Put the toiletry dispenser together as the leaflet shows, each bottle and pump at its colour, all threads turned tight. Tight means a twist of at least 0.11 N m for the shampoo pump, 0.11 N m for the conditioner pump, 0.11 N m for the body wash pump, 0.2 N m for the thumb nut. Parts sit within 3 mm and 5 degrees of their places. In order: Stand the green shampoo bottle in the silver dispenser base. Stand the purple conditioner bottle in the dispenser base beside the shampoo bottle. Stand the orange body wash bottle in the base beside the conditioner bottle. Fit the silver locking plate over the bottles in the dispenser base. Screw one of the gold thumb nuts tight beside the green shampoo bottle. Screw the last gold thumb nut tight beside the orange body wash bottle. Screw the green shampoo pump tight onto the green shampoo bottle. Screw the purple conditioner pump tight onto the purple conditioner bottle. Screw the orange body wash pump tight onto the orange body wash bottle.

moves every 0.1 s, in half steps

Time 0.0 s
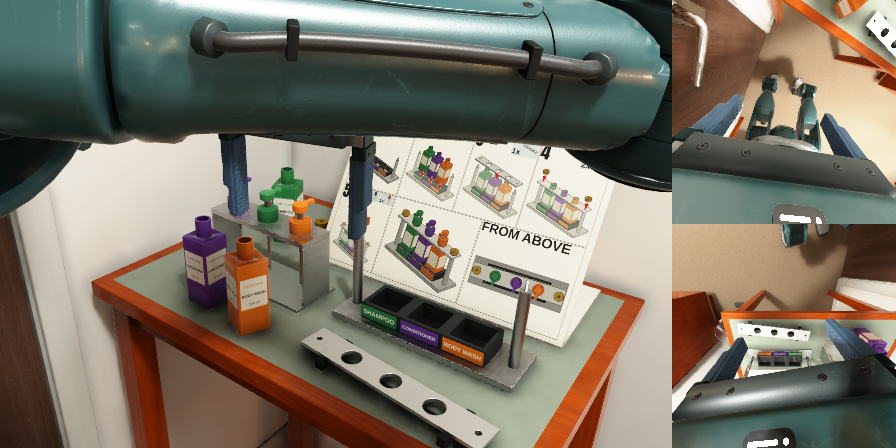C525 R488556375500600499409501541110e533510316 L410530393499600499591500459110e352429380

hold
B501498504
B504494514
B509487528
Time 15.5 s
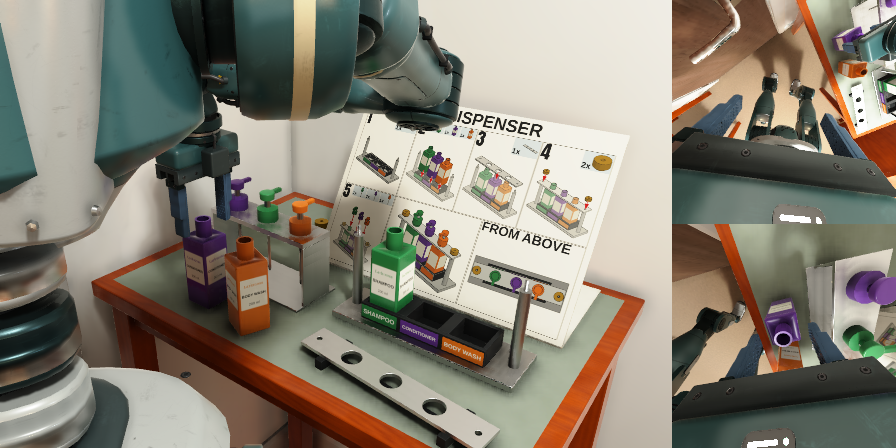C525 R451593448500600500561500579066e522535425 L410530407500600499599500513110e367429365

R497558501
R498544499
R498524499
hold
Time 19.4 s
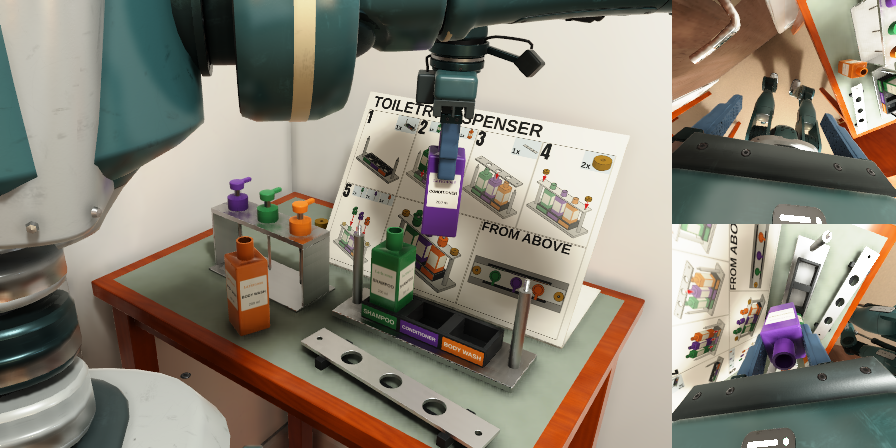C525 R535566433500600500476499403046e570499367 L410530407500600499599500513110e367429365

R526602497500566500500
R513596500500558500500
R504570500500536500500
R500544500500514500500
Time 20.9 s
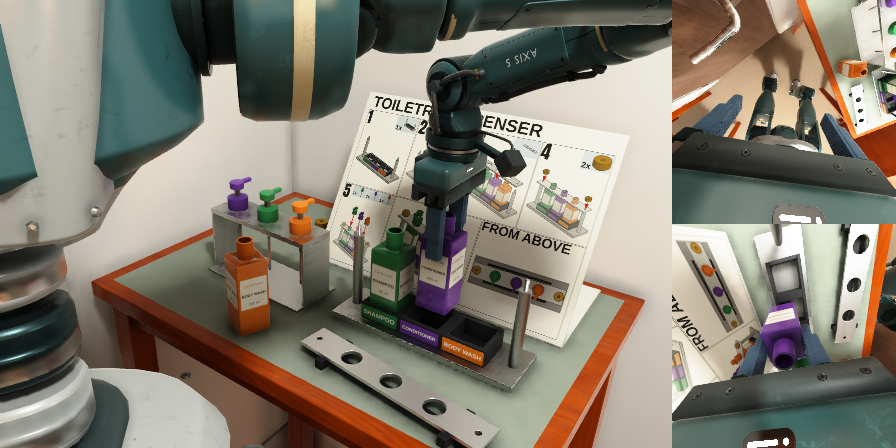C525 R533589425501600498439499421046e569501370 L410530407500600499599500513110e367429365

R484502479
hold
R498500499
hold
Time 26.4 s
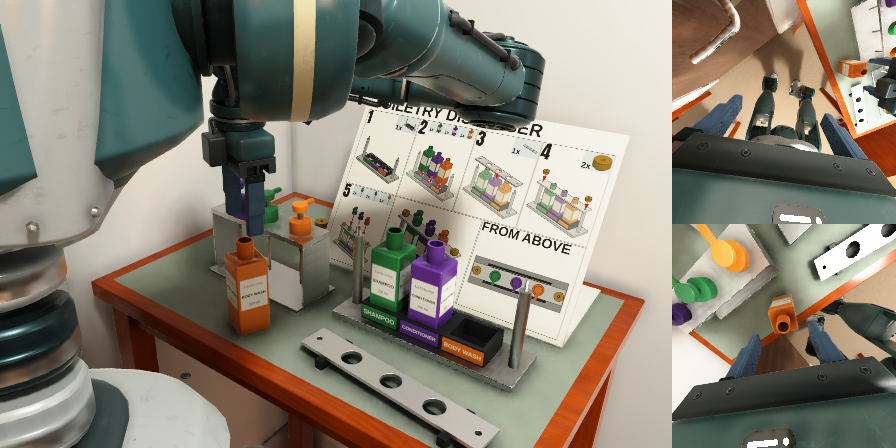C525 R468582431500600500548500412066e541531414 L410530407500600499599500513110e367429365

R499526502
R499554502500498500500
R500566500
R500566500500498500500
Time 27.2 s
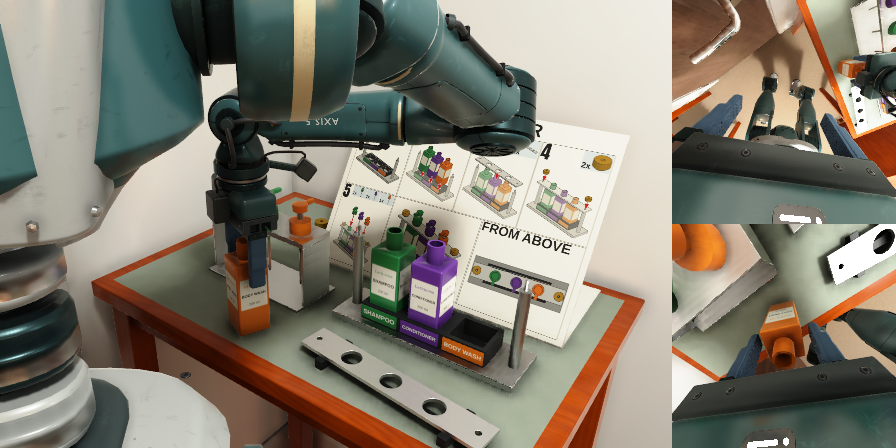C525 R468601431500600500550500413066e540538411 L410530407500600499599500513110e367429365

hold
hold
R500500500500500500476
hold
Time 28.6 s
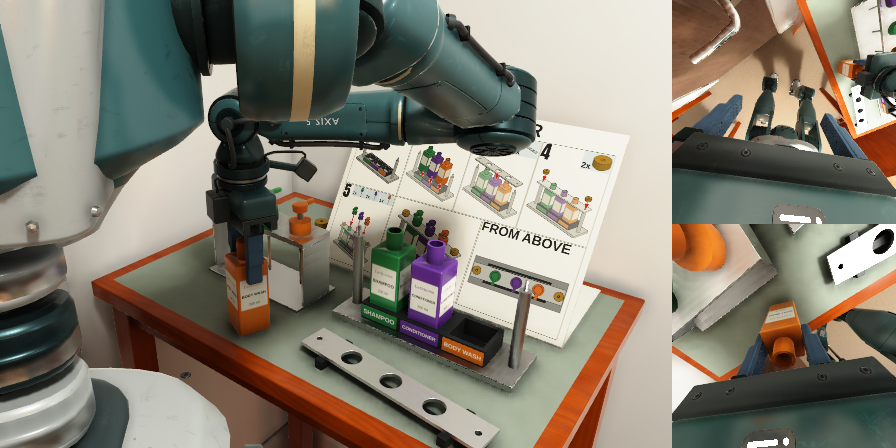C525 R468601431500600500550500413046e540538411 L410530407500600499599500513110e367429365

R504420500
R514398498
R527396495500502500500
R546402496500520500500
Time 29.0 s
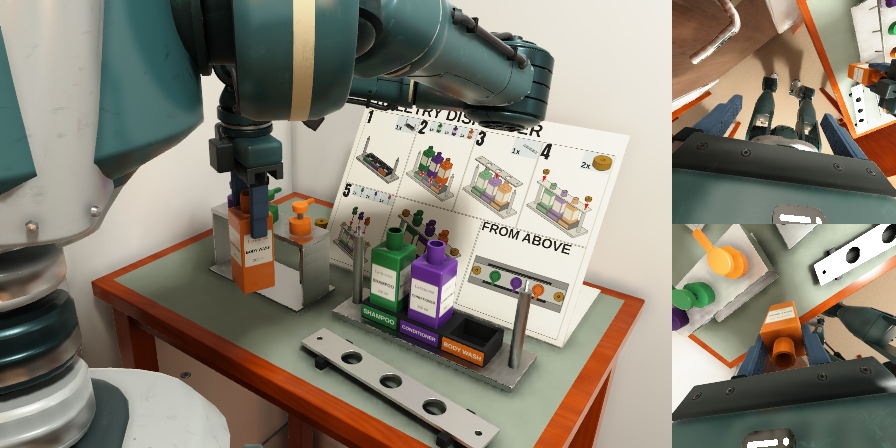C525 R471581430500600500549500413046e544530412 L410530407500600499599500513110e367429365

R563414493498540499500
R580432490498552499500
R594448490498556499500
R602458492500560500500
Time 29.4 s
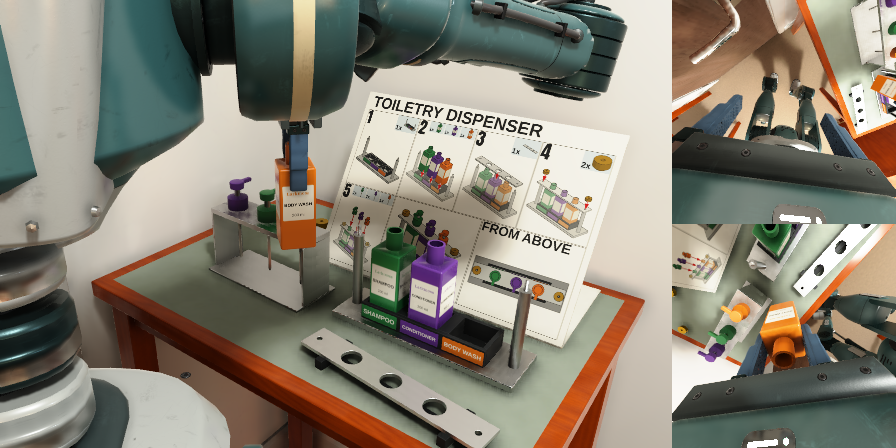C525 R488565428500600500515500401046e557519401 L410530407500600499599500513110e367429365

R605466491500560500500
R605470489500558500500
R605470489498558499500
R607474490498560499500
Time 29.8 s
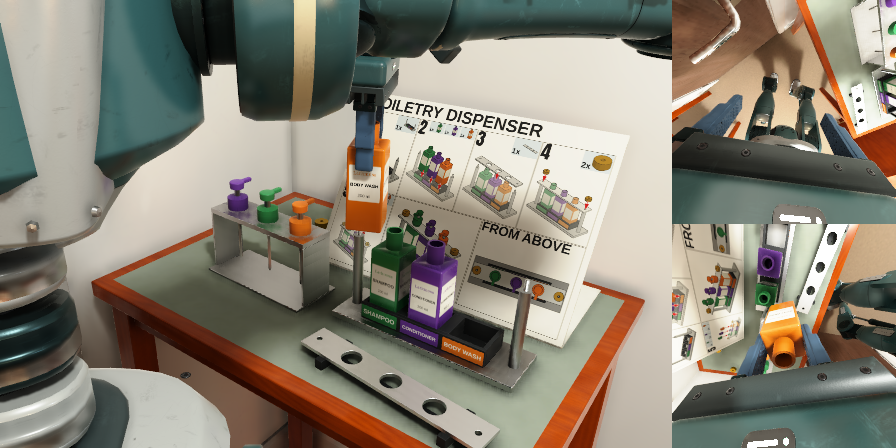C525 R511558426500600500470500404046e568505377 L410530407500600499599500513110e367429365

R609480491500558500500
R609488491500544500500e504454409
R609500491500528500500
R599528493501514498500
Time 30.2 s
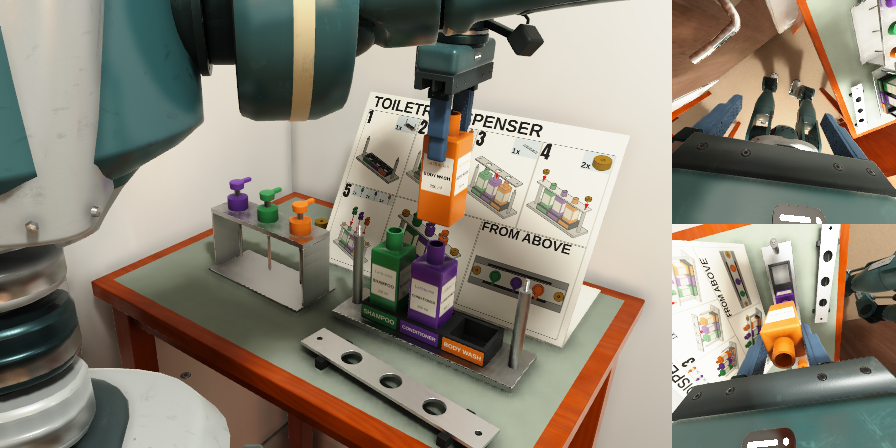C525 R534555424499600500440500420046e569494357 L410530407500600499599500513110e367429365

R585556495
R563580498
R543596499500500500500
R525602499
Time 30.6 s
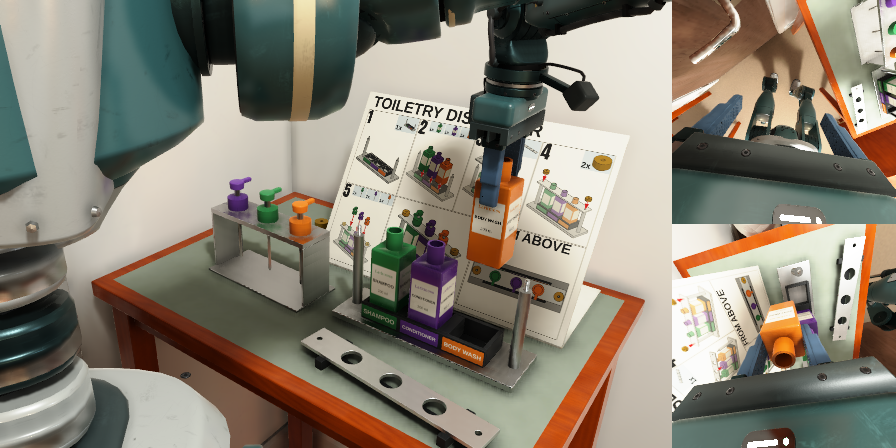C525 R549572422500600500439500421046e569491355 L410530407500600499599500513110e367429365

R512596499
R503572499
R500544500
R500520500
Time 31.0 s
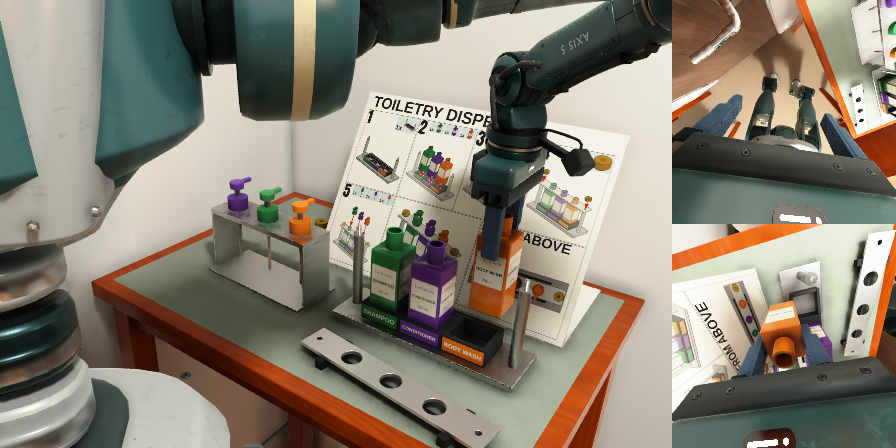C525 R551588422500600500439500421046e569494360 L410530407500600499599500513110e367429365

hold
hold
hold
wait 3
R483502480498500499500
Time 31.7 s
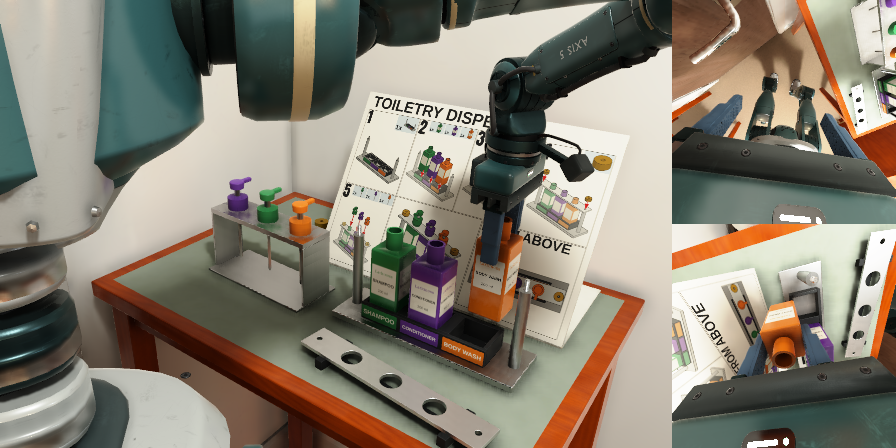C525 R551588422500600500439500421046e569494361 L410530407500600499599500513110e367429365

R467504459496498498500
R466504455e499492479
R471502464
R483500480
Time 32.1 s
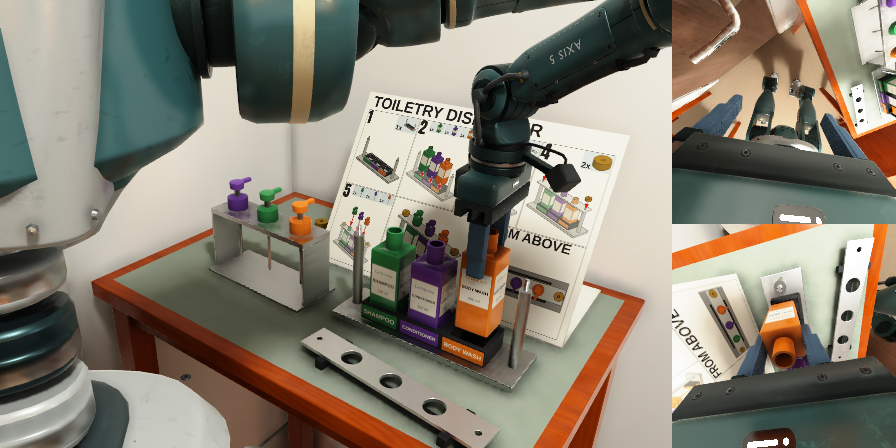C525 R544589414501600499440500420046e569493357 L410530407500600499599500513110e367430365

hold
hold
hold
R500502500
R500504500
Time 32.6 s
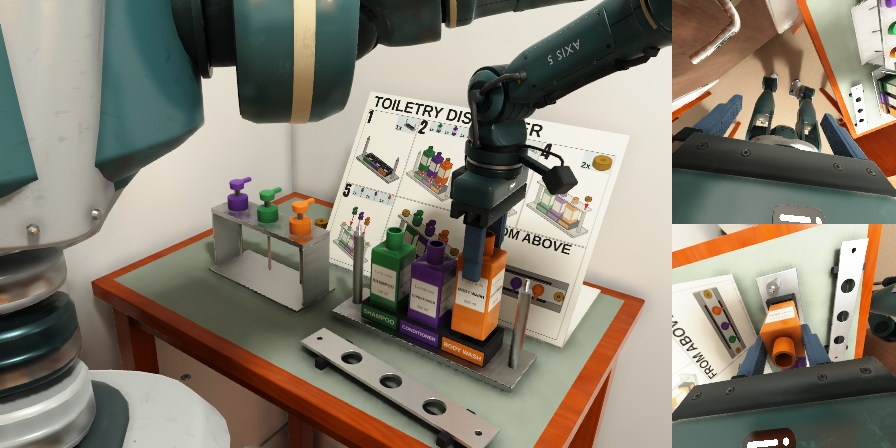C525 R543589413501600499440499420046e569492357 L410530407500600499599500513110e367430365

R502508501
R500510500
R500512500
R500512500
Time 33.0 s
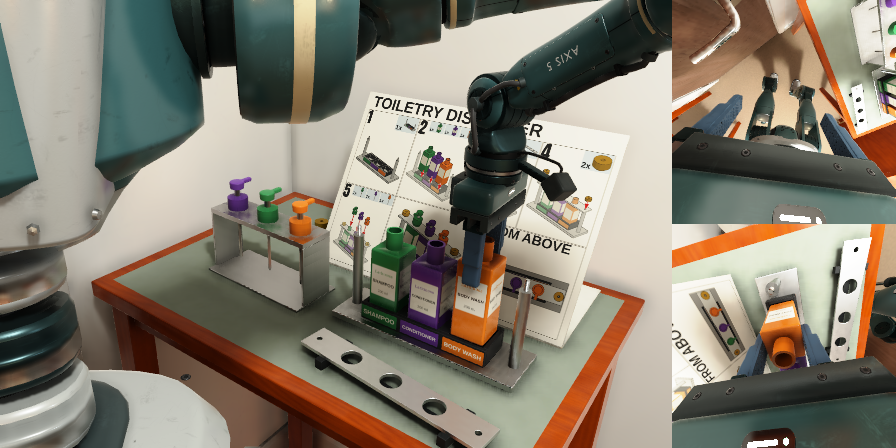C525 R543591413501600498440499420046e569493358 L410530407500600499599500513110e367430365

R500510500
R500510500
R500512500
R500512500
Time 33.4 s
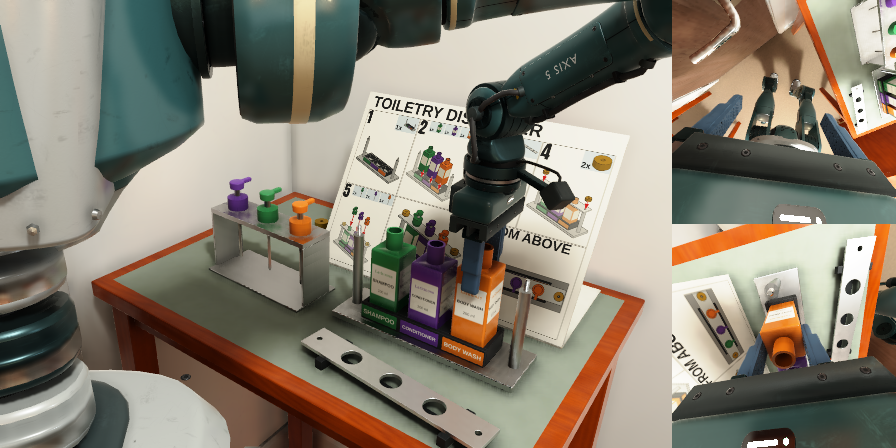C525 R543594413501600499440499420046e569494360 L410530407500600499599500513110e367430365

R500510500
R500510500
R500512500
R500512500
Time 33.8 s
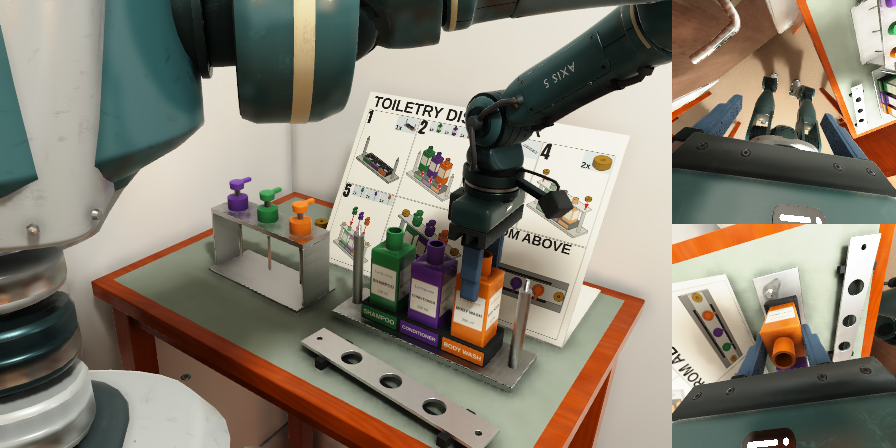C525 R543596413501600499440499420046e569495361 L410530407500600499599500513110e367430365

R500510500
R500510500
R500500500
hold
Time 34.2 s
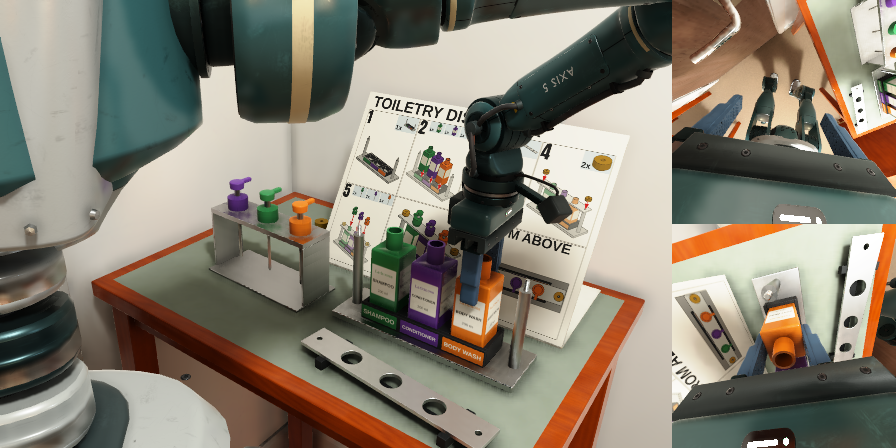C525 R543597413501600499440500420046e569495361 L410530407500600499599500513110e367430365

hold
hold
hold
hold
R500500500500500500510
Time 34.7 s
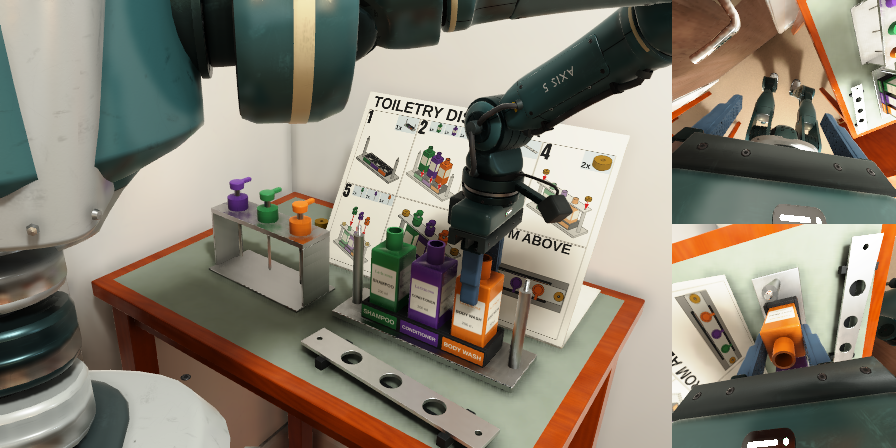C525 R543597413501600498440499420046e569496361 L410530407500600499599500513110e367430365

hold
hold
hold
hold
hold
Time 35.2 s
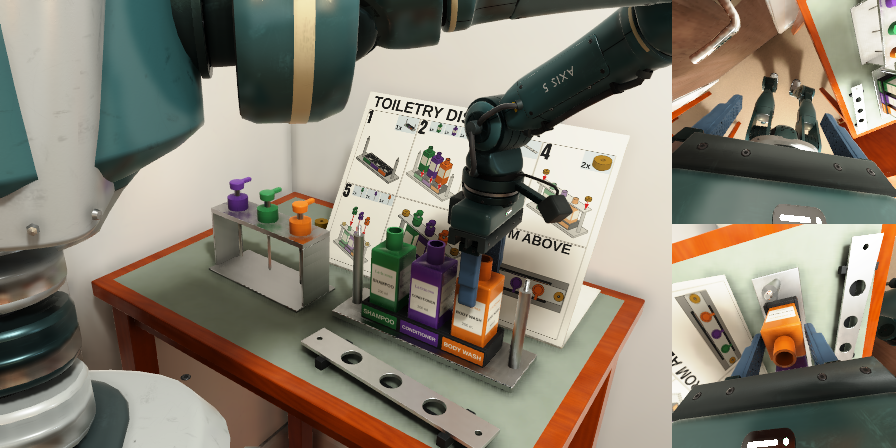C525 R543597413501600499440499420056e569495361 L410530407500600499599500513110e367430365

R500462500500498500508
R500428500500492500500
R501424498500466500500
R499438497500438500500
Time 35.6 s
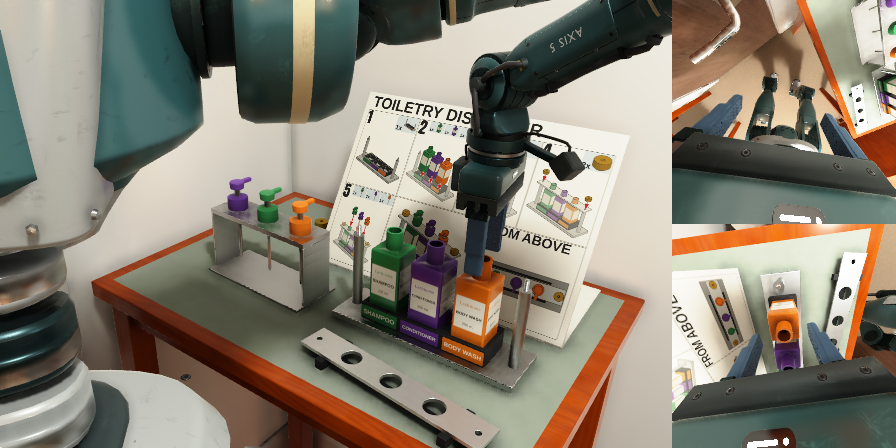C525 R543584413501600499455499411064e569491356 L410530407500600499599500513110e367430365

R496444498501426498500
R491446496501424498500
R485454490500428500500
R480468486500432500500e495492478
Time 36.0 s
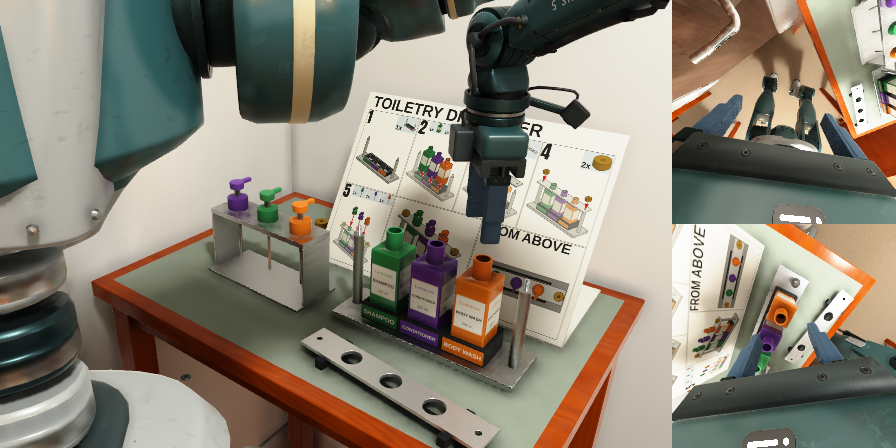C525 R541573412501600500508500400064e567486350 L410530407500600499599500513110e367430365

R473498482500432500500e499500493
R468526480500426500500e503504504
R468540480500424500500
R469544481500424500500
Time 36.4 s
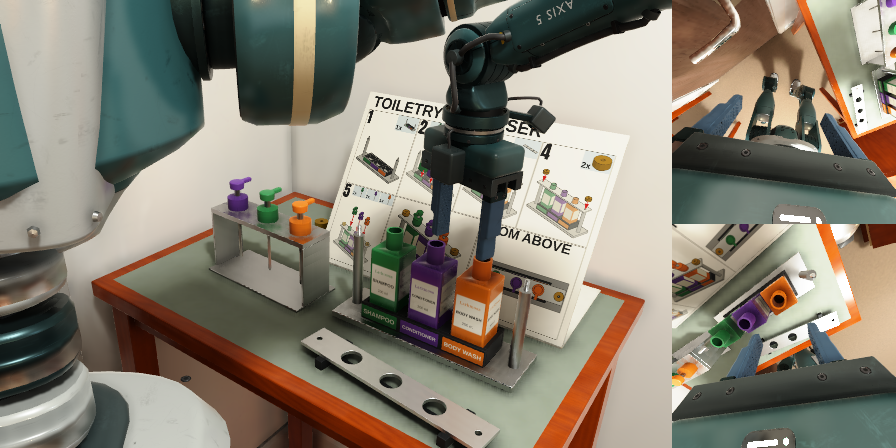C525 R534579407501600500559499420064e567487351 L410530407500600499599500513110e367430365

R470546483500426500500
R470546483500424500500
R472546484500424500500
R470546483500424500500
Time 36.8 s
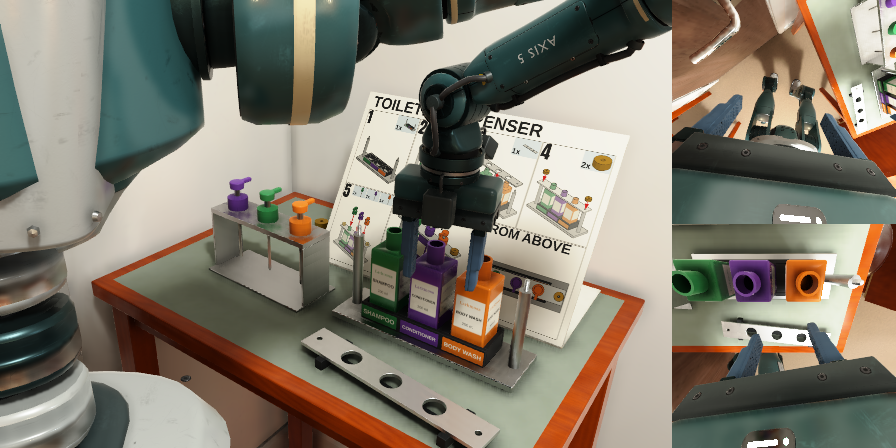C525 R528589404501600500594499465064e569490357 L410530407500600499599500513110e367430365

R469544481500424500500
R470542479500424500500
R470542479500424500500
R470544479500426500500
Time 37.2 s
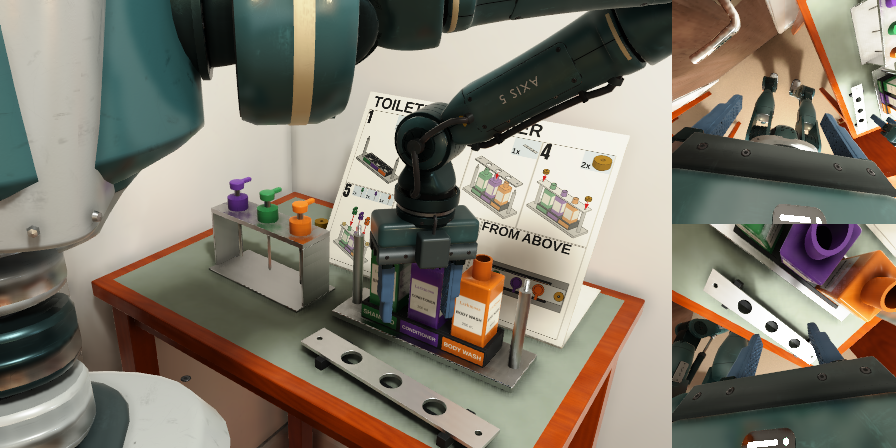C525 R521598399500600500597500522064e569496365 L410530407500600499599500513110e367430365

R473544478500426500500
R475544479500428500500
R477544482500438500500
R482540487500454500500
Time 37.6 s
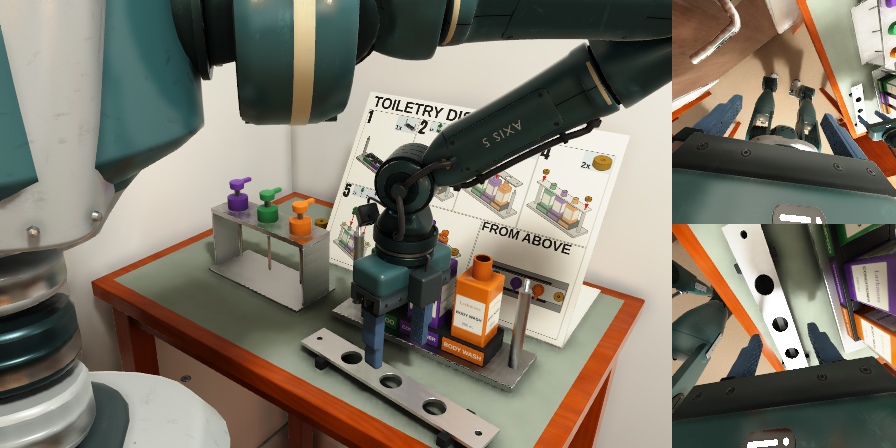C525 R516608395500600500575500566064e569505371 L410530407500600499599500513110e367430365

R491526491500476500500
R497508496500492500500
hold
hold
hold
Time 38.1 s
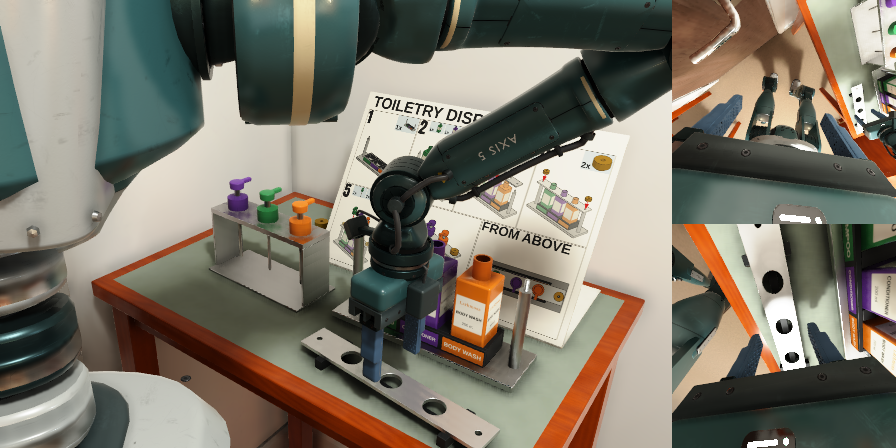C525 R515610394500600500570500572064e569508372 L410530407500600499599500513110e367430365

R500518500
R500536500
R500538500500498500500
R500530500
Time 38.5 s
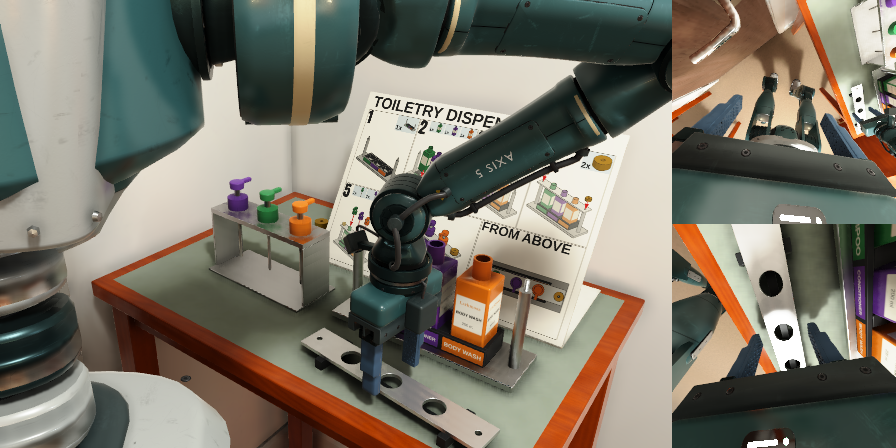C525 R515616394500600500569500572064e568512374 L410530407500600499599500513110e367430365

R501516498
hold
R500500500
hold
R497500501500500500474
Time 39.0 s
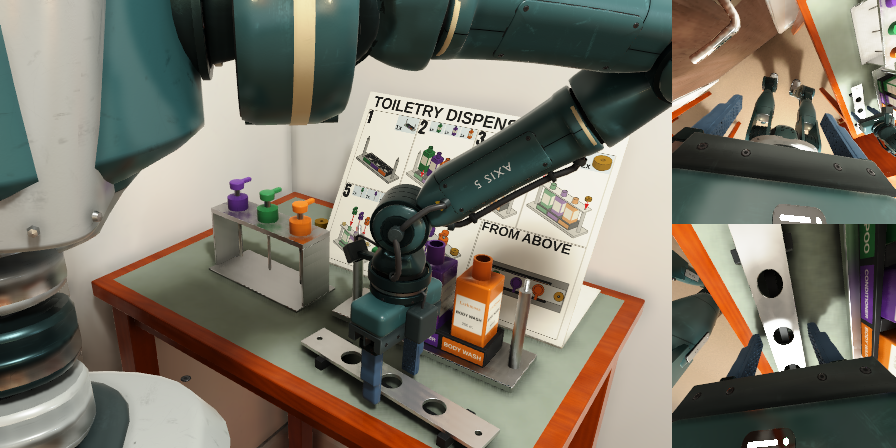C525 R515618394500600500569500572064e568513375 L410530407500600499599500513110e367430365

hold
R500500500
hold
hold
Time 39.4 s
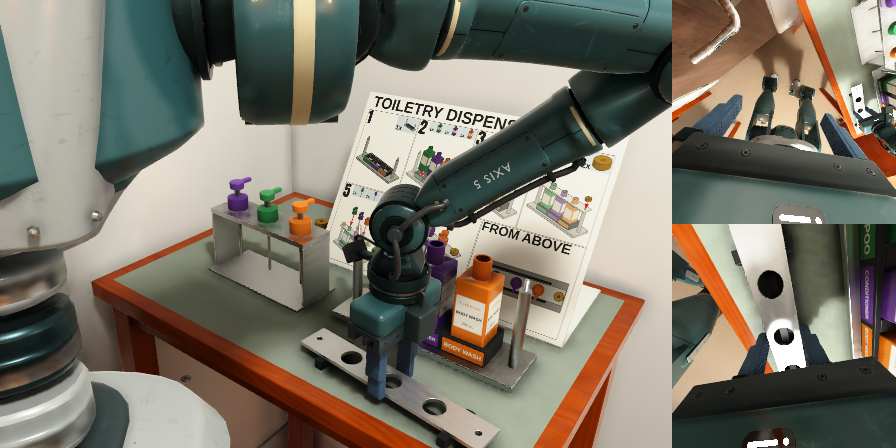C525 R515618394500600500569500572044e568513375 L410530407500600499599500513110e367430365

hold
hold
R500500500500500500493
R500500500500500500504
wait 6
R503466504
R508434511
R514420527500498500500
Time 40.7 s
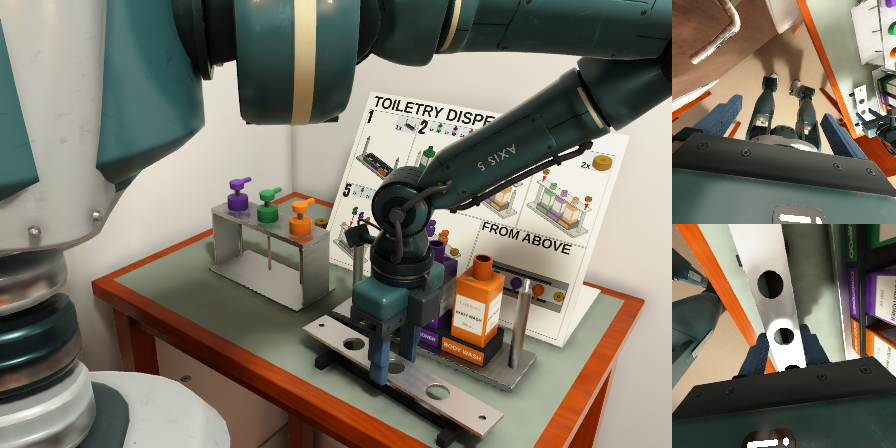C525 R516611395500600500569500572044e569508373 L410530407500600499599500513110e367430365

R517420542500494500500
R517418551500492500500
R515418552500490500500
R515420547500488500500e500478473
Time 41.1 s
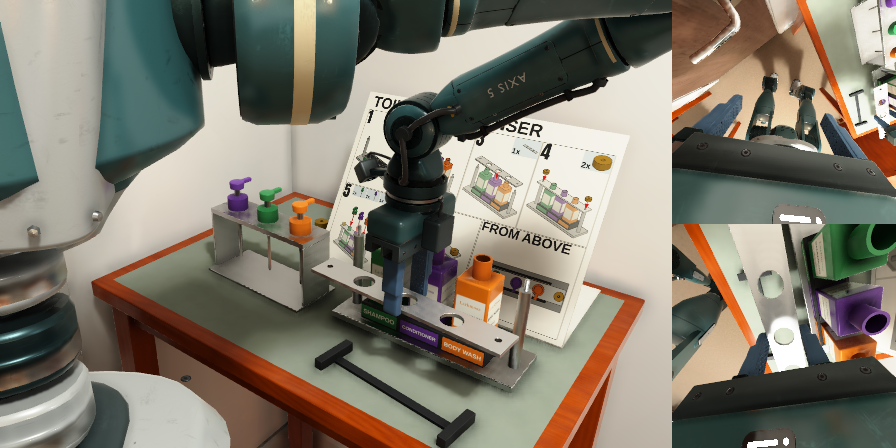C525 R520593405500600500565500576044e569498367 L410530407500600499599500513110e367430365

R517424542500488500500
R519448534
R515474523
R509490513
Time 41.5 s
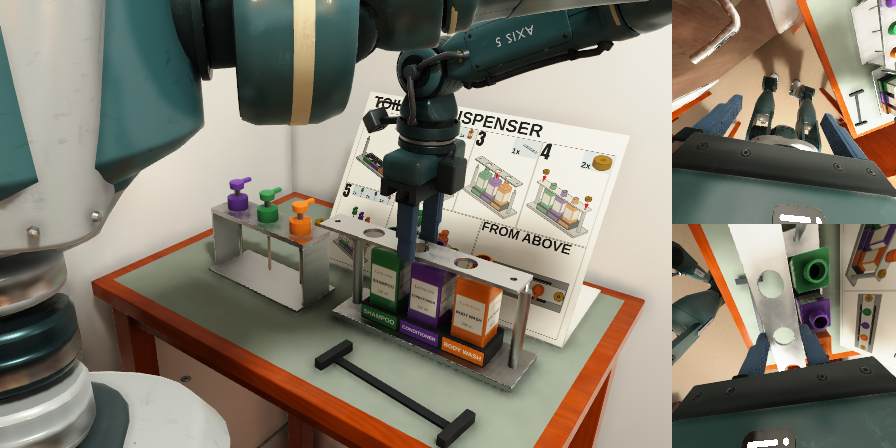C525 R523582413500600499561501579044e569495363 L410530407500600499599500513110e367430365

hold
hold
hold
hold
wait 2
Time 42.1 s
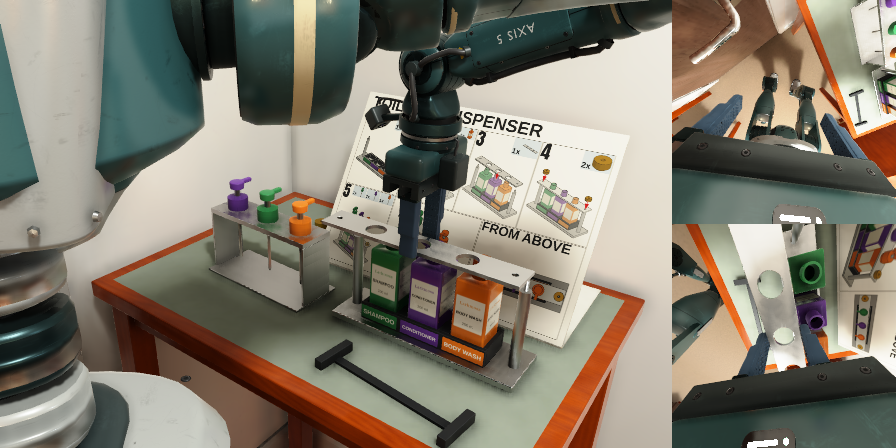C525 R524581413500600500561501579044e569495363 L410530407500600499599500513110e367430365

R516504521501498498500
R531506542
R534506545
R526504537
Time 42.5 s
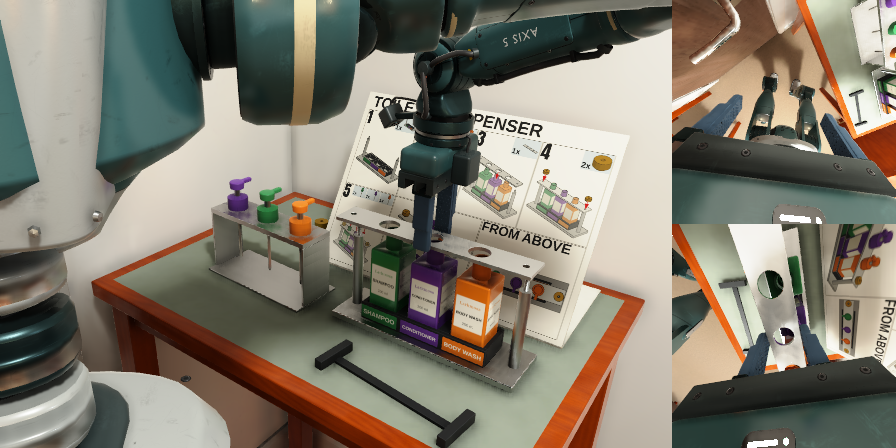C525 R529583421500600499561500580044e569497365 L410530407500600499599500513110e367430365

R515502520
hold
R499498502
hold
R500500500
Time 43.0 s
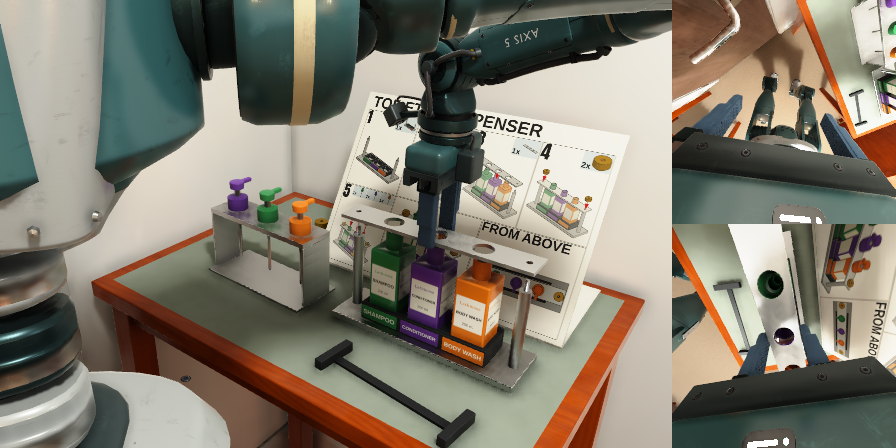C525 R530583423501600500561500580044e569498366 L410530407500600499599500513110e367430365

R500502500
R500506500
R500508500
R500510500
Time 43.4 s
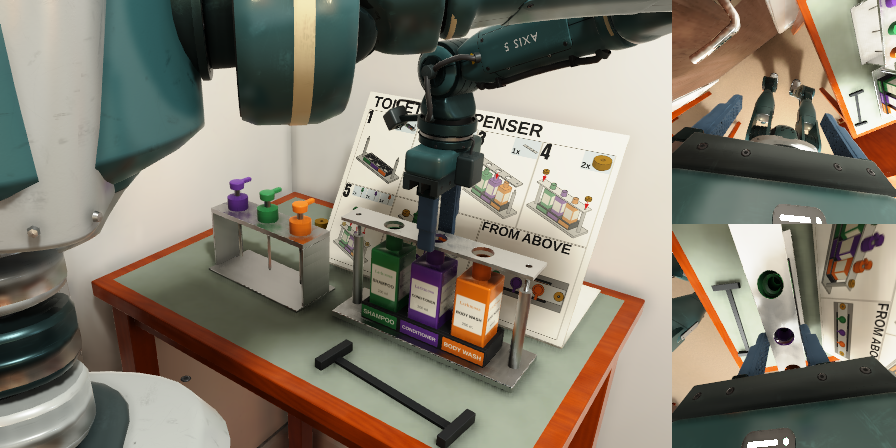C525 R530584423501600500560500580044e569498367 L410530407500600499599500513110e367430365

R500510500
R501510498
R501510498
R500510500
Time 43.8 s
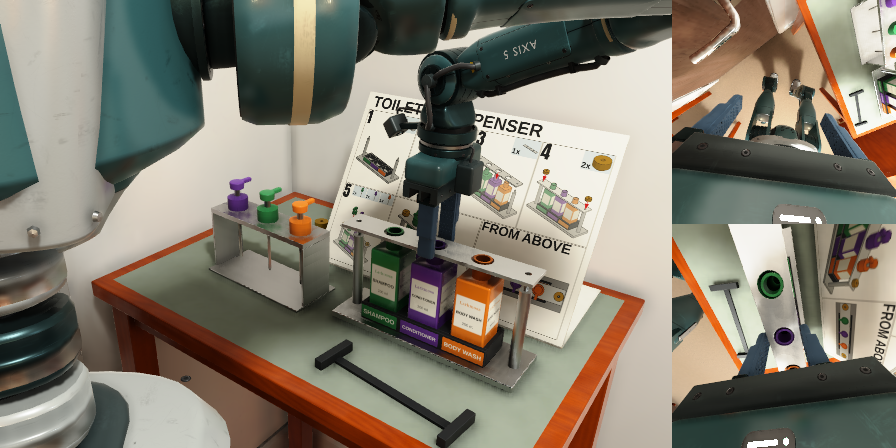C525 R531587423501600500561500580044e569499367 L410530407500600499599500513110e367430365

R499510502
R500510500
R500512500
R500512500
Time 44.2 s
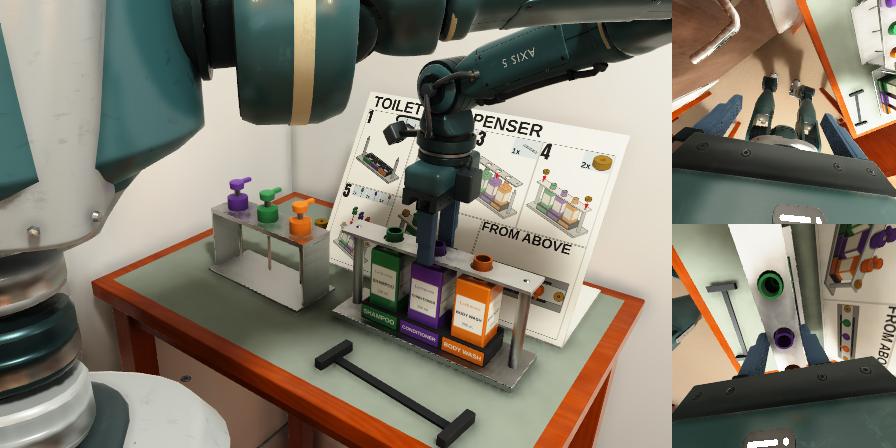C525 R531589423501600500561500580044e569500368 L410530407500600499599500513110e367430365

R500510500
R500510500
R500510500
R500508500
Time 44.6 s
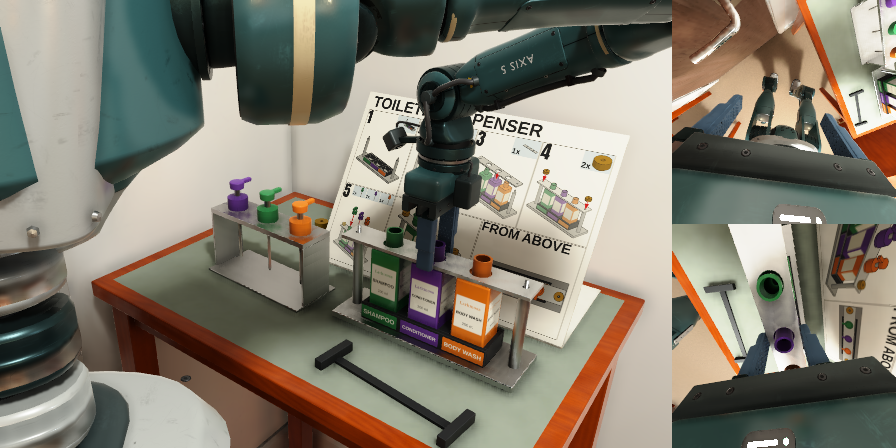C525 R531591423500600500561500580044e569501369 L410530407500600499599500513110e367430365

R500500500
hold
hold
hold
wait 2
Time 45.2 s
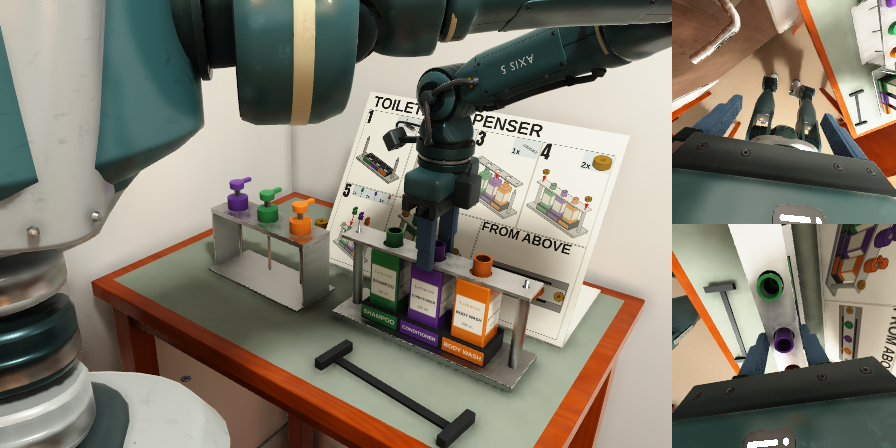C525 R531591423501600500561500580044e569501369 L410530407500600499599500513110e367430365

R500500500500500500510
hold
hold
hold
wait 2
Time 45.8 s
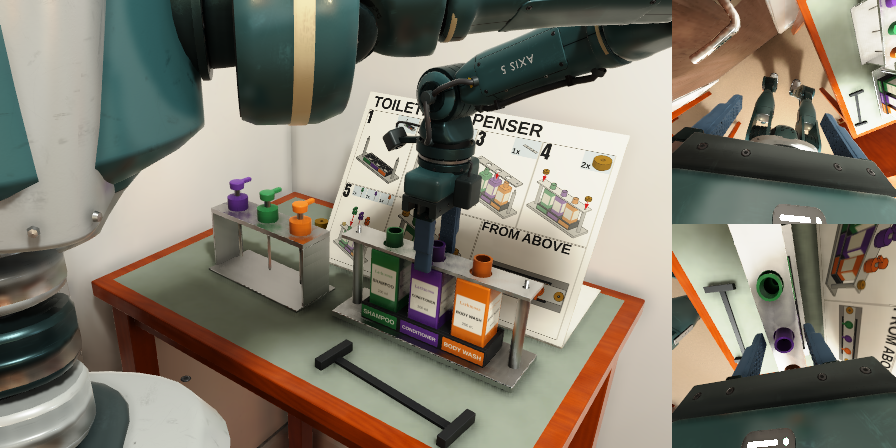C525 R531591423501600500561500580054e569501369 L410530407500600499599500513110e367430365

R498478504500500500492
R495454511
R485446531
R474446549
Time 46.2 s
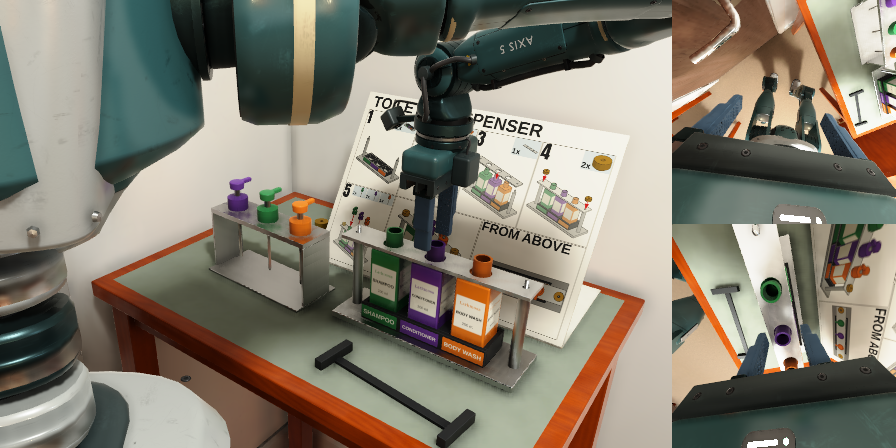C525 R529583426501600500560500580046e569501369 L410530407500600499599500513110e367430365

R467448562
R469454563
R475462552
R479470539
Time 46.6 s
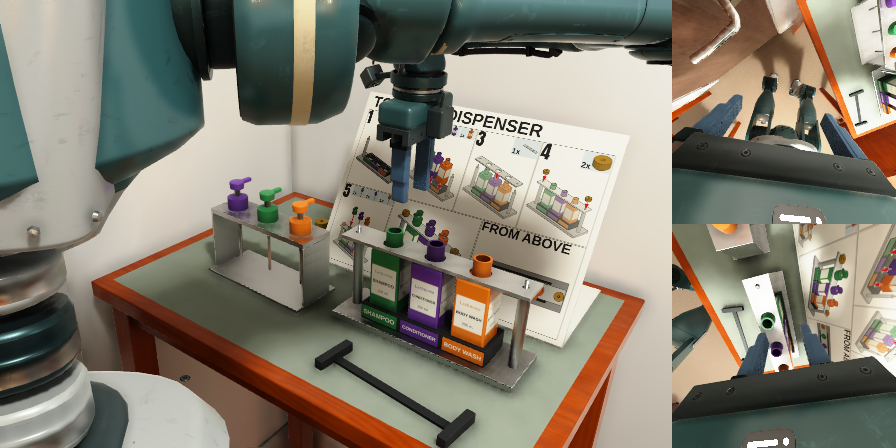C525 R523573439501600500561500580046e567509380 L410530407500600499599500513110e367430365

R487482522
hold
hold
hold
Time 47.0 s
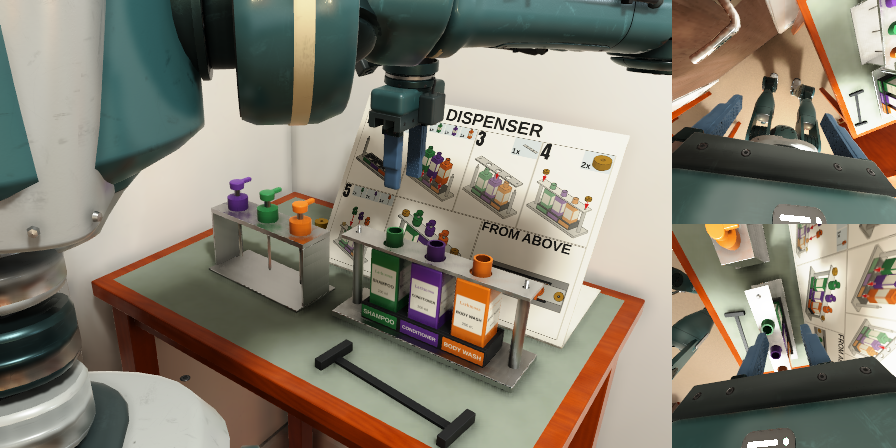C525 R521571442501600500561500580046e566510383 L410530407500600499599500513110e367430365

B500500503
B499501514
B499502528
B498503542
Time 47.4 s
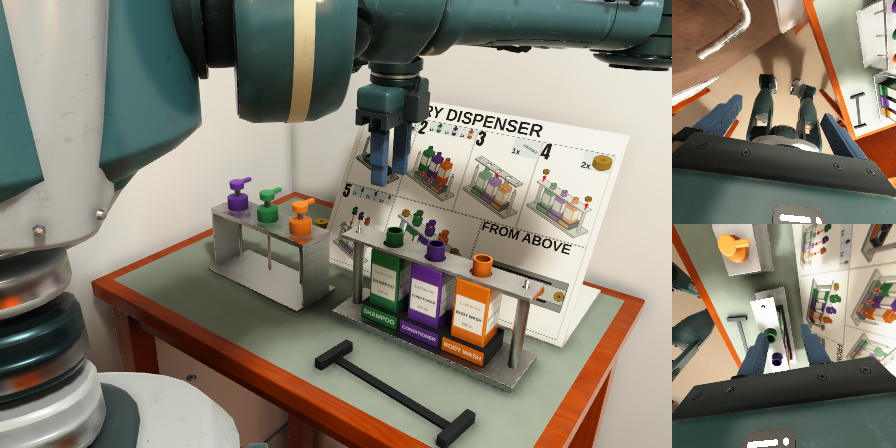C525 R515571446501600500556500583046e564510387 L406530405500600499598500518110e366430362

B498504554
B497505564
R500500500 B497505569
B496505572
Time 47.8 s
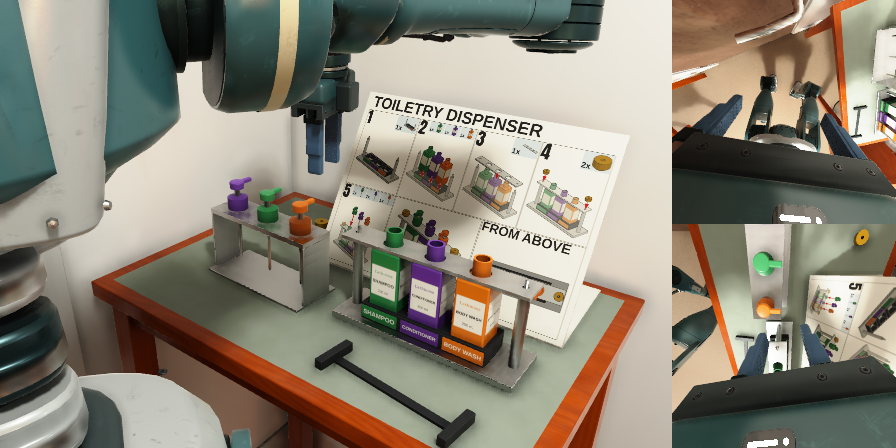C525 R491571457501600500539500592046e552510409 L392530396500600499593500537110e361430347

B496505571
B497504568
B497504561
B498503552
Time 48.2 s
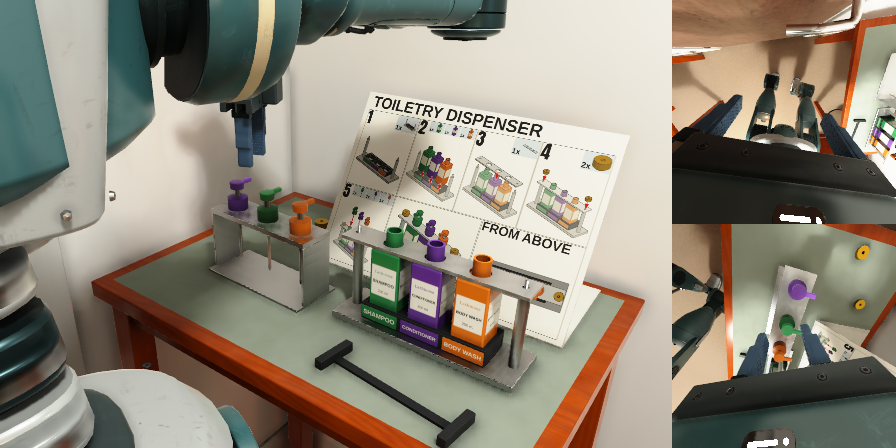C525 R465571464501600500520500598046e534510429 L380530384500600499584500555110e360430329

B498503539
B499502525
B500501511
hold
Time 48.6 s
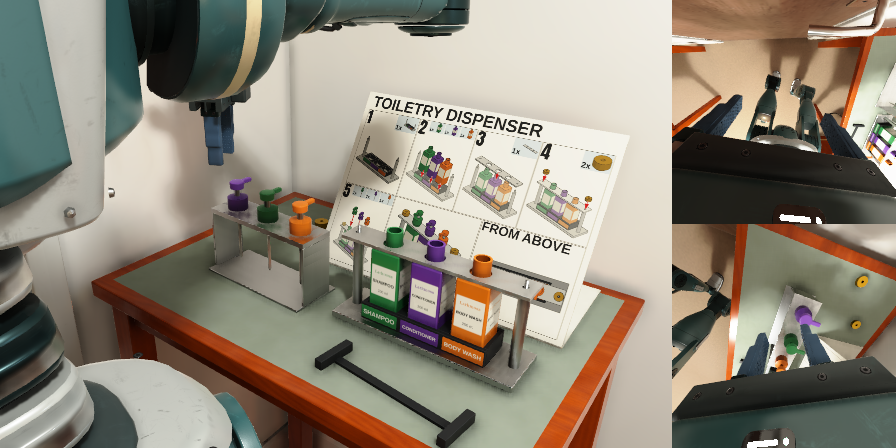C525 R456571465501600500513500599046e525510436 L377530380500600499580500560110e360430322

hold
hold
hold
hold
hold
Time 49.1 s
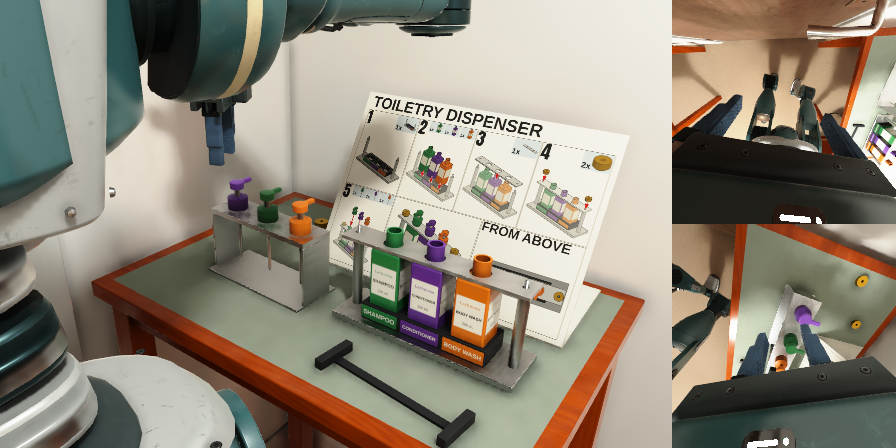C525 R456571465501600500513500599046e525510436 L377530380500600499580500560110e360430322

R497504538500494500500
R494508580500484500500
R496518600500458500500
R501530603502434501500
